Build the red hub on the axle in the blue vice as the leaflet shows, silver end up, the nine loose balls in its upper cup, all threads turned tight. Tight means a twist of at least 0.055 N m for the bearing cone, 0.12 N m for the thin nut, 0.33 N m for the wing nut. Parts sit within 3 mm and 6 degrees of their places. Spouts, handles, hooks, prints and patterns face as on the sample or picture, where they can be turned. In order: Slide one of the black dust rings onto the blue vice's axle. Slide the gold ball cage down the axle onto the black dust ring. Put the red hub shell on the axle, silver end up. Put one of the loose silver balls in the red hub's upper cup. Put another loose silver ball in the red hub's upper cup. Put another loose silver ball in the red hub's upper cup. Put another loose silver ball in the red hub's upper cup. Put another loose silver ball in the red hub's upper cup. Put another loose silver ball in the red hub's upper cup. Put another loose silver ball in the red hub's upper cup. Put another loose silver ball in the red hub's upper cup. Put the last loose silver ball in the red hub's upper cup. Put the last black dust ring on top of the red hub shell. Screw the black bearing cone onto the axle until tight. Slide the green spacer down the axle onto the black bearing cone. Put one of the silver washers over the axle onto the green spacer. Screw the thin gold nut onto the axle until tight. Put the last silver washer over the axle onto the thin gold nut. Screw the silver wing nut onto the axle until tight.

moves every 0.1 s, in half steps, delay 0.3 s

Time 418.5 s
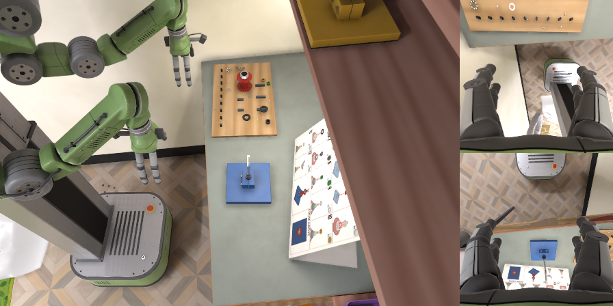C557 R428701377500600500500500600126t518426647i518574647m482574647r482426647e364666346 L441708477500600500501500400126t518574647i518426647m482426647r482574647e373667448

R498500498 L498498498
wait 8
R500498496500502500500 L498498496500502500500t500499500i500501500m500501500r500499500
R512498475500508500500 L500498476500516500500t500494500i500506500m500506500r500494500
R528498446500516500500 L502498450500532500500t500488500i500512500m500512500r500488500
R544500413500526500500 L504498418500552500500t500489500i500512500m500512500r500488500
R554500388500536498500 L508496394500568500500t500491500i500511500m500511500r500489500
R555498374500540498500 L509496380500578500500t500494500i500511500m500511500r500489500e494510473
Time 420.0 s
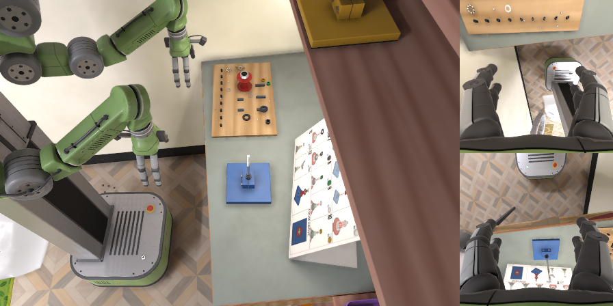C557 R430701376500600500502500600126t518426647i518574647m482574647r482426647e364666345 L442708475500600500496500400126t518572647i518428647m482428647r482572647e373667447

R552498367500540500500e521498489 L509496376500580500500t500495500i500511500m500511500r500490500e500512474
R544498365498540500500 L509498376498580500500t500495500i500504500m500504500r500496500e506508474
R534496364498540500500 L509496378498580500500t500493500i500504500m500504500r500496500e512496475
R522496363498540498500 L507498378498580500500t500500501i500506500m500506500r500494500
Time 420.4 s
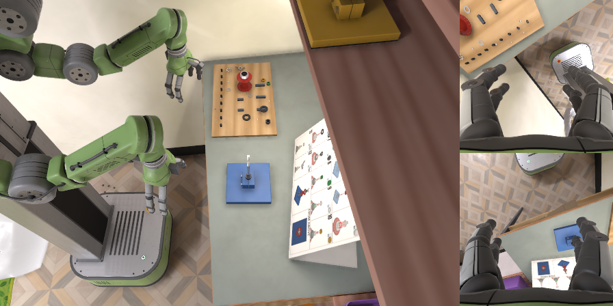C557 R442701350500600501529499596126t518426647i518574647m482574647r482426647e370666342 L444708451500600501445501417098t518558647i518444647m482444647r482556647e371669442

R512496361498540498500 L509496378498580500500t500487501i500527498m500527498r500473498
R496496361498540500500 L509496380498580502500t500499500i500501500m500501500r500499500e528490468
R482496362496540500500 L508496388498574502500t500493499i500505500m500505500r500495500e529484466
R464496365496540500500 L504496412498558500500t500503499i500487500m500487500r500513500e524488472
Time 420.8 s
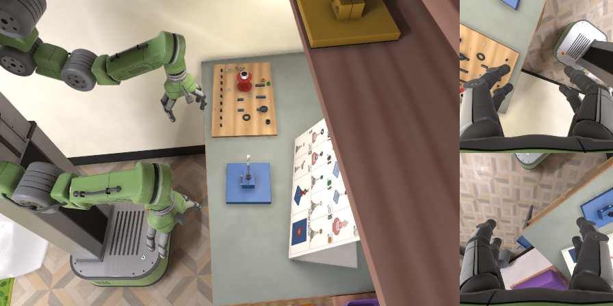C557 R449701321500600501556499583126t518426647i518574647m482574647r482426647e377664336 L446708425500600501408501462086t518554647i518451647m482451647r482549647e373669436

R447494370498540500500 L502498440498540500500e513492481
R431492379498540500500 L500498472498520500500e507494490
R420494388498540500500 Li500496500m500496500e502498498
R409496397498540500500
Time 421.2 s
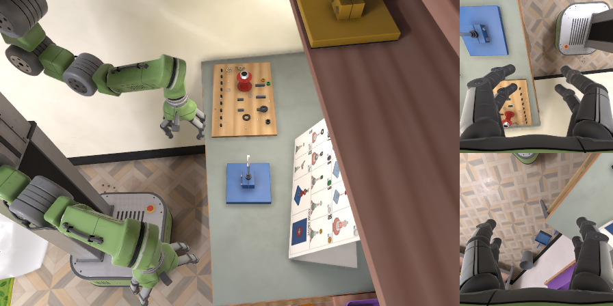C557 R445700292499600501577500563126t518426647i518574647m482574647r482426647e380663326 L448707404500600501400500510076t518548647i518456647m482456647r482545647e378667429

R401494401498540500500 L498498504
R395494406498540502500
R392496412498540502500
R388496418498540502500
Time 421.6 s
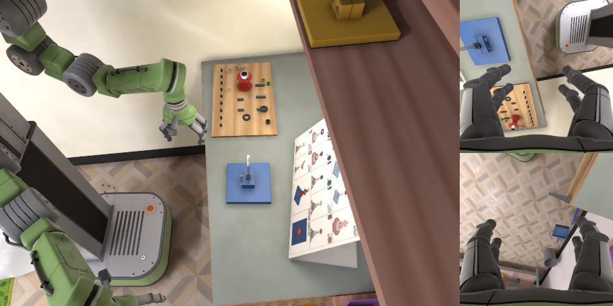C557 R428699268500600501593499538126t518426647i518574647m482574647r482426647e376663318 L448707402500600500401500515084t518550647i518450647m482450647r482549647e379666428

R383496421498540502500
R383496427498538502500
R387496434498536502500
R406494447498530502500
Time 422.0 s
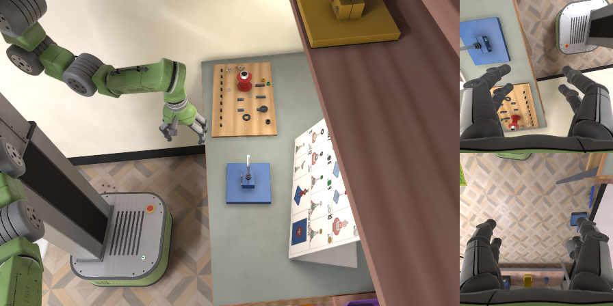C557 R405699248500600501600500509126t518426647i518574647m482574647r482426647e369662312 L448707402500600500401500515084t518550647i518450647m482450647r482549647e379666428

R434496465498522502500
R465498483
hold
hold
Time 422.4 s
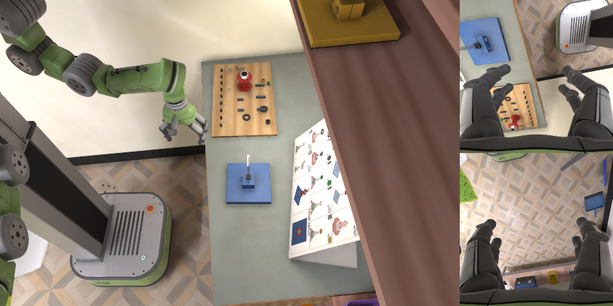C557 R383698235500600501599500485126t518426647i518574647m482574647r482426647e363662305 L448707402500600500401500515084t518550647i518450647m482450647r482549647e379666428

R500498504500500500500
hold
hold
hold
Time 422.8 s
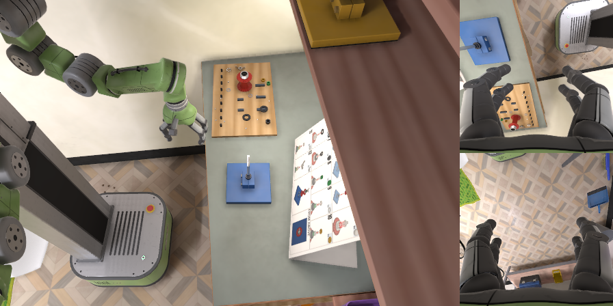C557 R381698234500600500598500482126t518426647i518574647m482574647r482426647e362662303 L448707402500600500401500515084t518550647i518450647m482450647r482549647e379666428

R498496502 L496498502
R496496504 L496498504
hold
hold
hold
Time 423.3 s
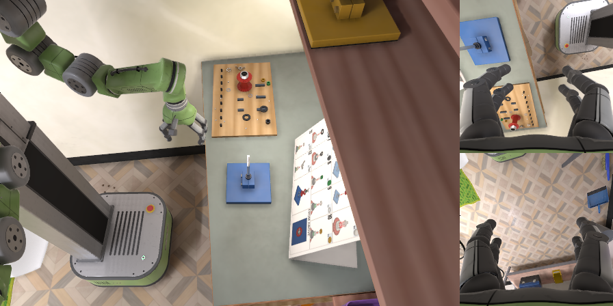C557 R381698233500600500598500482126t518426647i518574647m482574647r482426647e362662303 L448707402500600500401500515084t518550647i518450647m482450647r482549647e379666428

hold
B505501504
B513504511
B524507520
B533509527
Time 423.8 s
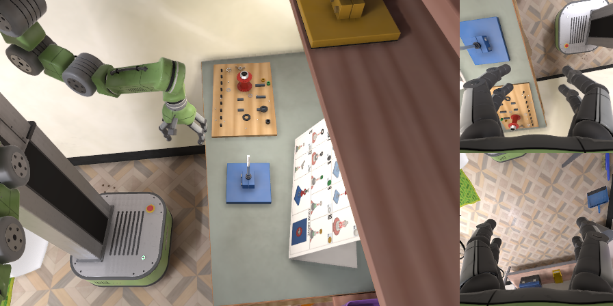C557 R380698234500600500598500482126t518426647i518574647m482574647r482426647e362662304 L448707402500600500401500515084t518550647i518450647m482450647r482549647e379666428

B540511533
B546513539
B552515543
B555517546
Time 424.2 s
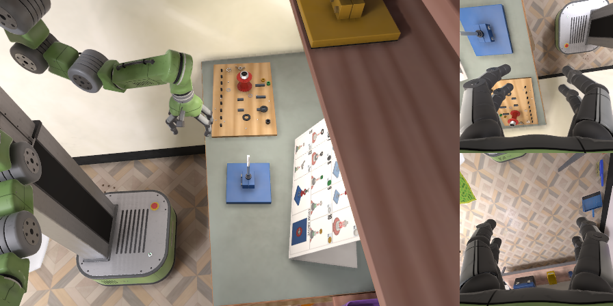C557 R396698239500600500599500487126t518426647i518574647m482574647r482426647e375662308 L454706410500600500400500510084t518550647i518450647m482450647r482549647e386666433

B556517547
B555517546
B553516545
B550515542
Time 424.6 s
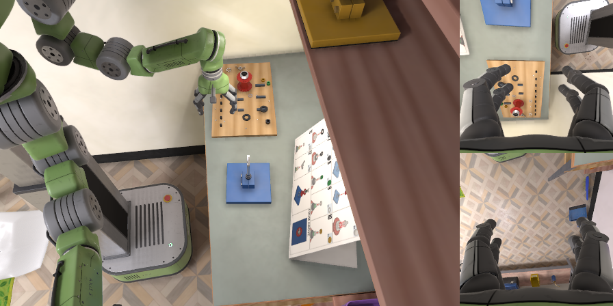C557 R431698252500600500600500498126t518426647i518574647m482574647r482426647e406662321 L471707429500600500400500499084t518550647i518450647m482450647r482549647e401666446

B545513538
B538511532
B529508525
B520505517
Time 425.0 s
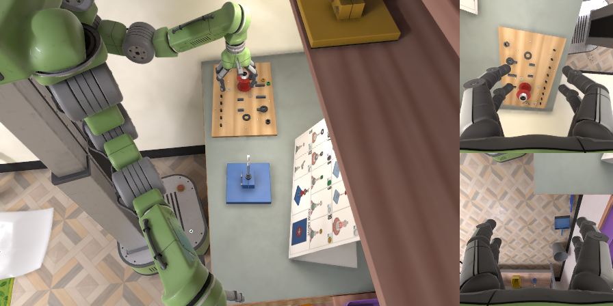C557 R477698278499600500599501513126t518426647i518574647m482574647r482426647e437662339 L489707459499600500401499484084t518550647i518450647m482450647r482549647e415666463

B511503509
hold
hold
hold
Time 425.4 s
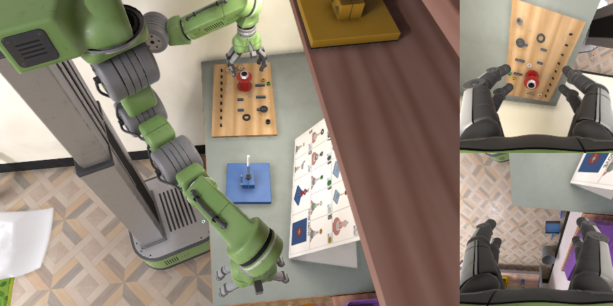C557 R498698294499600500598501521126t518426647i518574647m482574647r482426647e454662351 L497707475499600500403499476084t518550647i518450647m482450647r482549647e422666473

hold
hold
hold
hold
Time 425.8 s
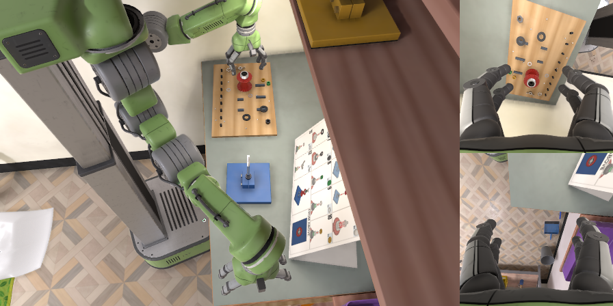C557 R498698294500600500598500521126t518426647i518574647m482574647r482426647e455662352 L496706475500600500403500476084t518550647i518450647m482450647r482549647e423666474

hold
hold
R496498500 L504520494t500496500i500502500m500502500r500497500e504504498
L515546489t500490494i500508497m500508497r500491496e510514497
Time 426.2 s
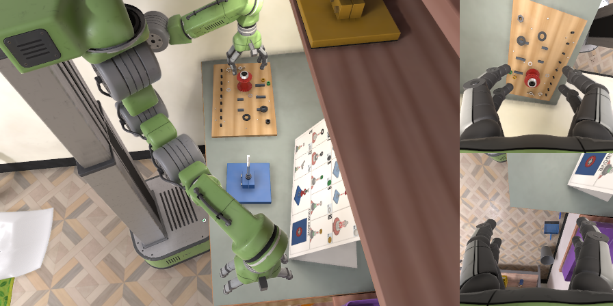C557 R500698295499600500598501521126t518426647i518574647m482574647r482426647e455662352 L497707476499600500403499476084t518550647i518450647m482450647r482549647e423666474

L528576480t500487490i500511492m500511492r500488491
L538598475i500512489m500512489r500487487
L542610471t500492490i500512486m500513486r500488487
L540612469t500491492i500511490m500511490r500490492
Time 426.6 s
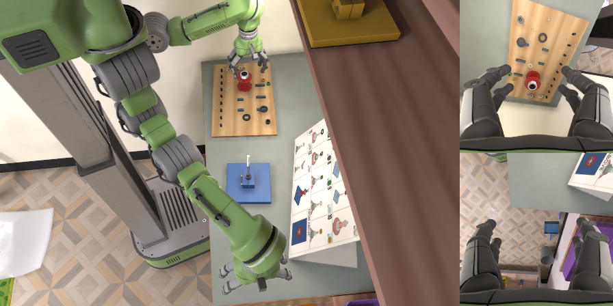C557 R499698295500600500598500521126t518426647i518574647m482574647r482426647e455662352 L498710475499600500403499476081t518548647i518451647m482451647r482548646e424667473

L538610471i500504494m500504494r500497496
L536602473i500503498m500503498r500497499
L528580478t500498499i500503500m500503500r500498500
L519556485t500500504i500505499m500505499r500495499
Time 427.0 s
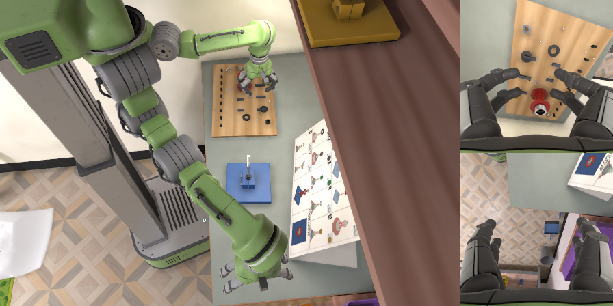C557 R499698295500600500598500521126t518426647i518574647m482574647r482426647e455662352 L506731469498600500403498476051t518534635i518467634m482468634r482531633e431675471

L509526493t500496502i500517494m500517494r500483494
L502508498t500499499i500501500m500501500r500499500
Lt500499497r500503501
Lm500492503
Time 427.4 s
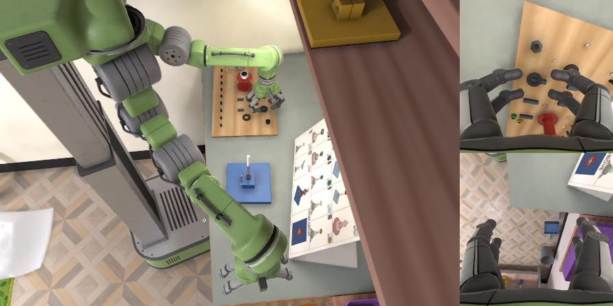C557 R499698295500600500598500521126t518426647i518574647m482574647r482426647e455662352 L514752464498600500403499476039t518528631i518473630m482473630r482527630e439678470

L496500502
L496514502500500498500
L496528502
L496530502
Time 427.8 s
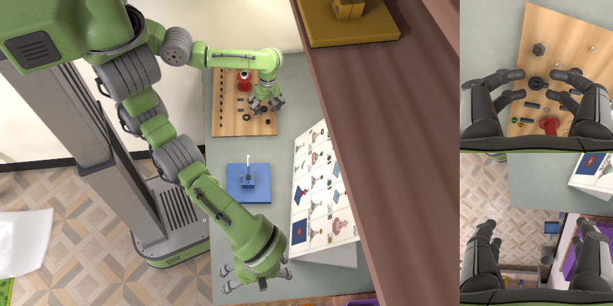C557 R499698295500600500598500521126t518426647i518574647m482574647r482426647e455662352 L515753464499600500403499476035t518526631i518475630m482475630r482525630e439678469

L498520502
L500510502
hold
hold
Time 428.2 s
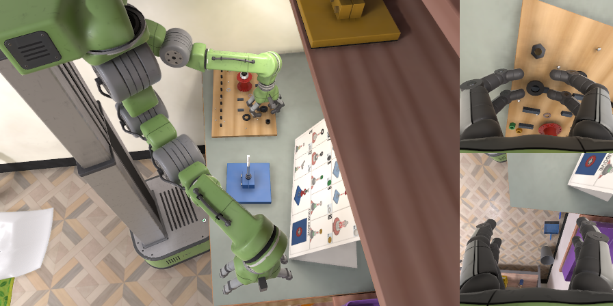C557 R499698295500600500598500521126t518426647i518574647m482574647r482426647e455662352 L514758464500600500403500476036t518527630i518474630m482474630r482526630e439679469

Lt500495500i500502500m500502500r500498500
Lt500493500i500504500m500505500r500495500
hold
Li500504500m500504500r500496500
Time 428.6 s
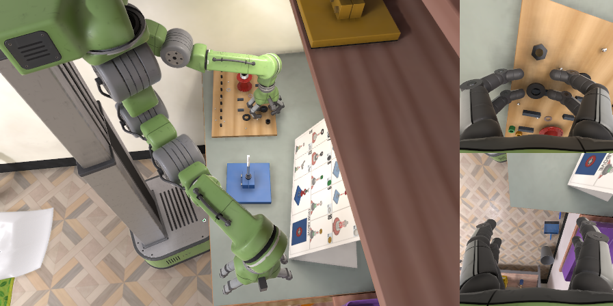C557 R499698295500600500598500521126t518426647i518574647m482574647r482426647e455662352 L514759464500600500403500476036t518527630i518474630m482474630r482526630e439679469

Li500504500m500504500r500496500
Lt500499500m500499500r500501500
Lt500502499i500501499m500502499r500498499
Lt500502499i500502499m500504498r500496498
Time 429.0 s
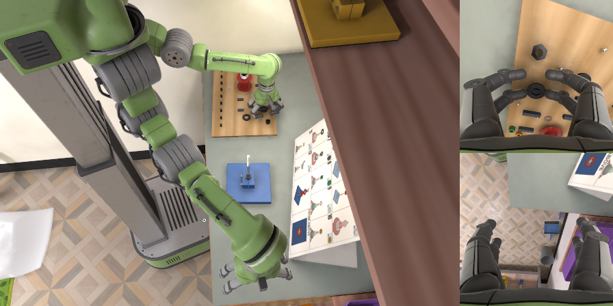C557 R499698295500600500598500521126t518426647i518574647m482574647r482426647e455662352 L514759464500600500403500476025t518520630i518478630m482478630r482522630e439679469

Lt500500499i500503499m500505498r500495498
Lm500505499r500495499
hold
hold
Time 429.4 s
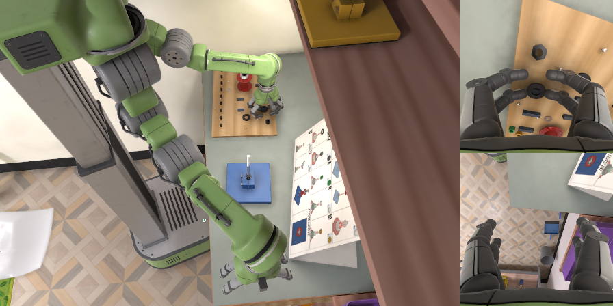C557 R499698295500600500598500521126t518426647i518574647m482574647r482426647e455662352 L514759464500600500403500476024t518521630i518481629m482479630r482521630e439679469

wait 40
L494482494
L491460481500502500500
L487434457500520500500
L481416432500542500500
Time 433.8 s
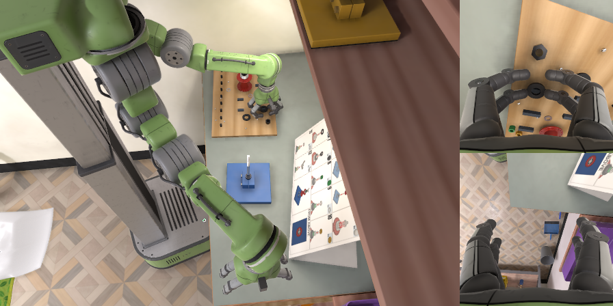C557 R499698295500600500598500521126t518426647i518574647m482574647r482426647e455662352 L514759464500600500403500476020t518520629i518483629m482479630r482521630e439679469

L474410414500562500500
L473412404500574500500
Re502498498 L471416398500582502500e499482462
L472420394500588502500
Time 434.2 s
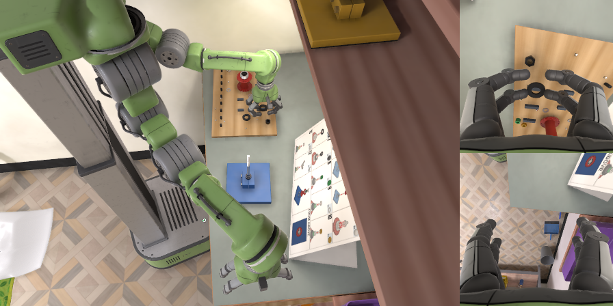C557 R499698295499600500598500521126t518426647i518574647m482574647r482426647e455662352 L512747455501600500400501490020t518520629i518483629m482479630r482521630e435677466

L472424390500592502500
L470430390500590502500
L468436383500588502500
L467444381500584502500
